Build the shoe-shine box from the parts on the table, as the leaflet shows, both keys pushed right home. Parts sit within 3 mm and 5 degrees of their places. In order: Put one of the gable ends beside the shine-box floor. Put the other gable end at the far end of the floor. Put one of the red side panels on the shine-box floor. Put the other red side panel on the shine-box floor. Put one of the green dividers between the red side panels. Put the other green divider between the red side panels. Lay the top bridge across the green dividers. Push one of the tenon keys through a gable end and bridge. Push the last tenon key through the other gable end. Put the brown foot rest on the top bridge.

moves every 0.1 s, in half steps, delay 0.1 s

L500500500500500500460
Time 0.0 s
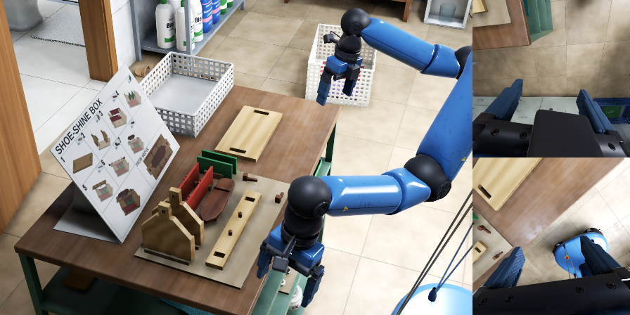C538 R568743627486599502578510561094e651708615 L523743456486599498580510440094e596707498

L492496512502492502460
L479488528505480503460
L467486543507472503500
L461492550507468503500
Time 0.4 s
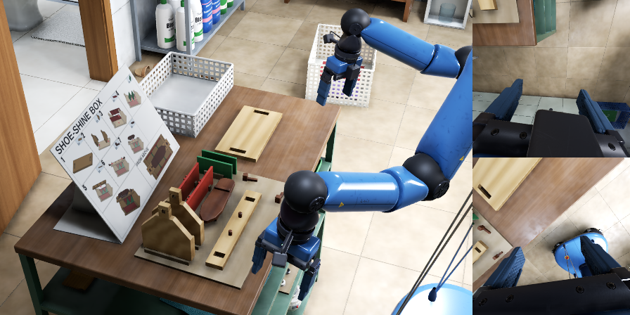C538 R568743627486599502578510561094e651708615 L520741460485599499585512449087e595707498

L459496553509466504464
L461496552509466504500
L461496552509466502500
L461496552511466502500
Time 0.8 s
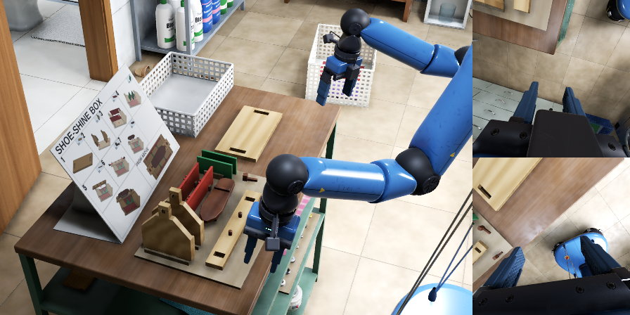C538 R568743627486599502578510561094e651708615 L511740471483598500595517473044e591706501

L459496553511464504500
L459496553511464504500
L461496554511466504500
L461496552511466504500
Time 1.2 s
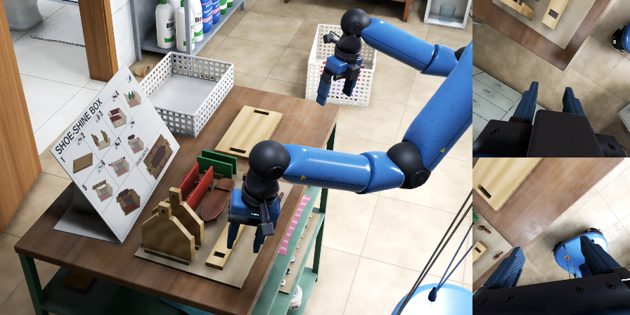C538 R568743627486599502578510561094e651708615 L502740483480598503598520501044e587705504

L461498552511466502500
L459496553511466502500
L459496553511466502500
L461496552513466502500
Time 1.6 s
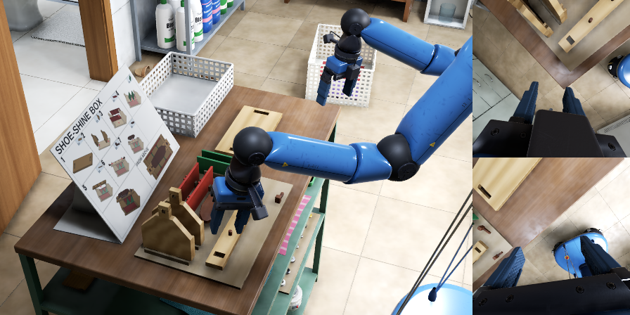C538 R568743627486599502578510561094e651708615 L493739494477597505594521528044e582702508

L461496552513466502500
L459496553513466502500
L461496552513466502500
L461496552513466502500
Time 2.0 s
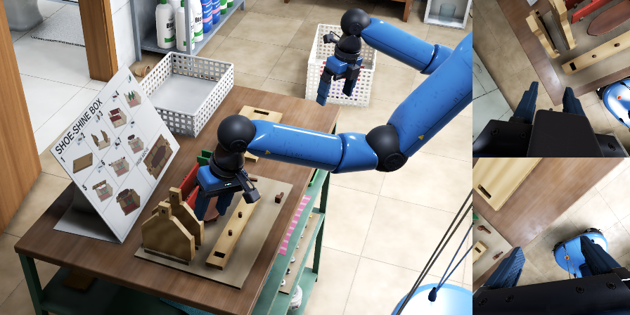C538 R568743627486599502578510561094e651708615 L483739506475596508583518553044e577699511

L461496554512466500500
L461496552512466500500
L459496553513466502500
L461496552513466502500
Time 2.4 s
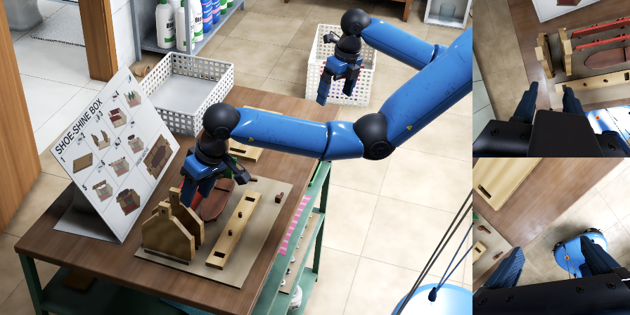C538 R568743627486599502578510561094e651708615 L475738517472596510566512574044e571695516

L461494552514468499500
L461494552514468499500
L464496547512470500500
L472498536510476500500
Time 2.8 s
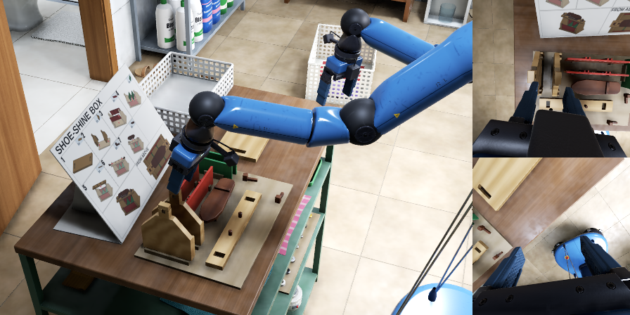C538 R568743627486599502578510561094e651708615 L466737529470595512545503589044e564688520

L484498521506486501500
hold
L500498500
hold
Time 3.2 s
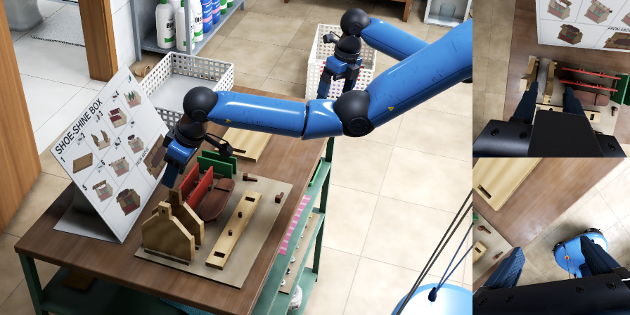C538 R568743627486599502578510561094e651708615 L463737533469594513537500593044e561685522

hold
L502502500
L502516500
L502532500
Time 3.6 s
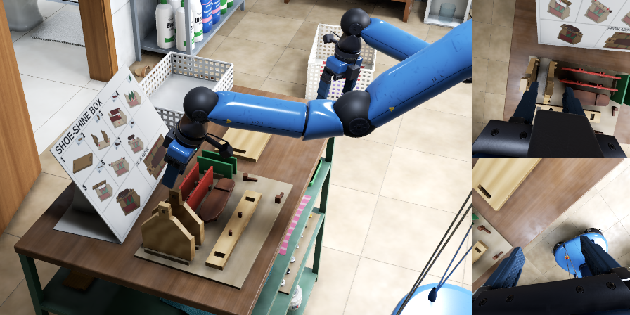C538 R568743627486599502578510561094e651708615 L463738533468594513537500593044e561685522

L502540500500498500500
L502540500
L500536500
L500530500
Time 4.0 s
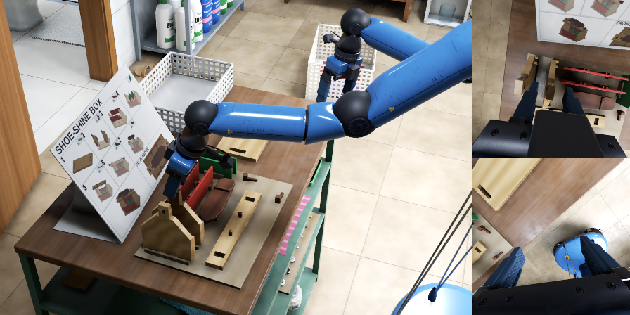C538 R568743627486599502578510561094e651708615 L463746533469594512537500593044e561685522

L502518502
hold
hold
L500498500500500500460
L500500498500500500460
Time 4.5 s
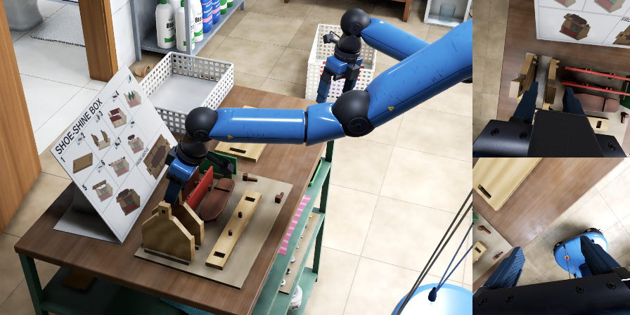C538 R568743627486599502578510561094e651708615 L463750533468594512537500593044e561685522

L500498498500500500460
L500498500
L500500500500500500461
hold
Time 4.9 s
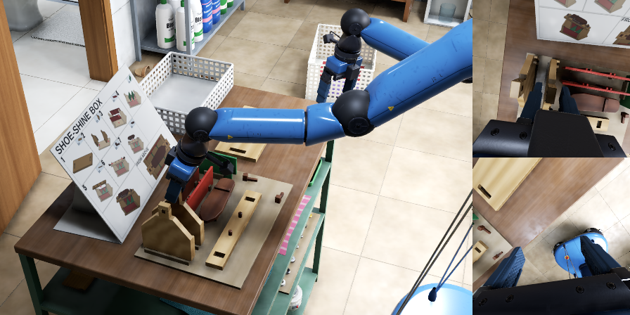C538 R568743627486599502578510561094e651708615 L463750533468594512537500593024e561685522

hold
hold
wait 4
L500478500
L502454502
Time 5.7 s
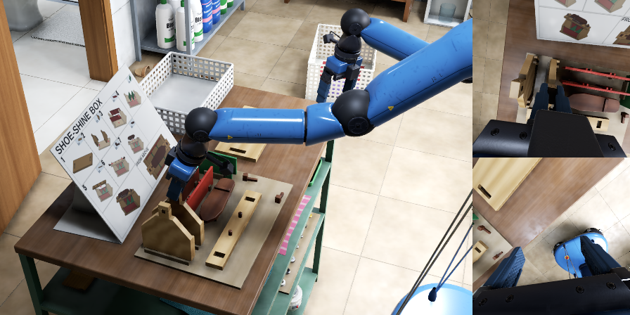C538 R568743627486599502578510561094e651708615 L463749533469594513537500593014e561684522

L504430509
L512420522
L523422549
L534434573
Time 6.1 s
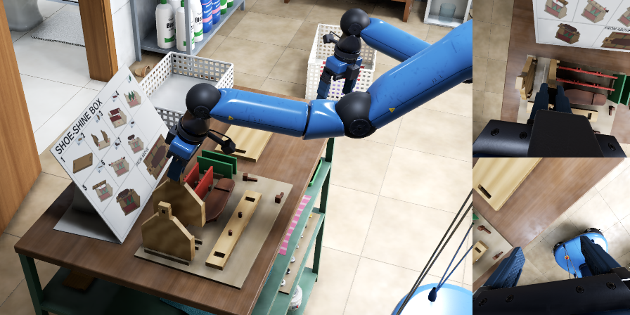C538 R568743627486599502578510561094e651708615 L465734536468594512536500593014e562686523

L541452588
L545470597
L546480601
L548484601
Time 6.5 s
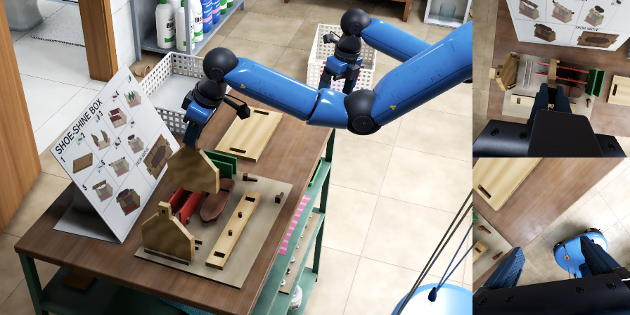C538 R568743627486599502578510561094e651708615 L473725556468594512537500593014e567690531

L547488599
L547494599
L548500601500498500500
L548506601
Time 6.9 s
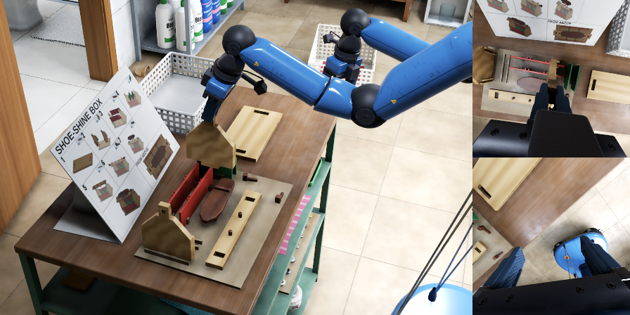C538 R568743627486599502578510561094e651708615 L483723578468594512536500593014e572692541

L547512599
L547518599
L545522597
L544528593
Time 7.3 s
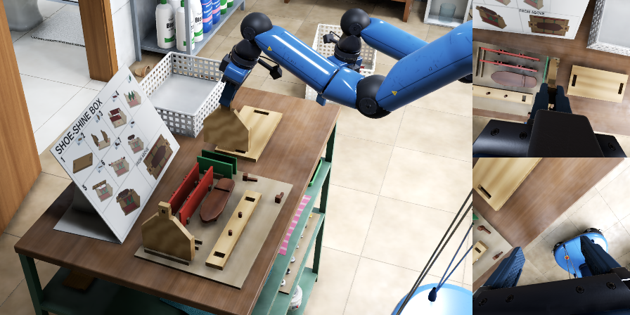C538 R568743627486599502578510561094e651708615 L494727600468594512536500593014e577693551

L540544584
L536562571
L523568545
L510560519
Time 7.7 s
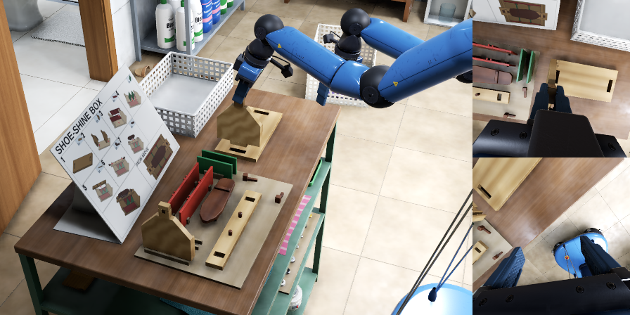C538 R568743627486599502578510561094e651708615 L502738617468594512536500593014e581691559

L503536504
hold
hold
R502498500
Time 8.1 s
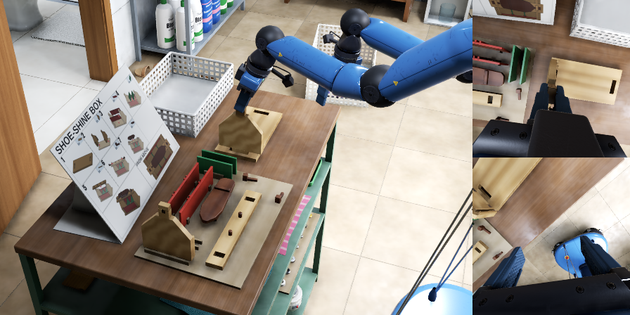C538 R568743627486599502578510561094e651708615 L502745619468594512536500593014e582691560

hold
hold
hold
hold
L495504515
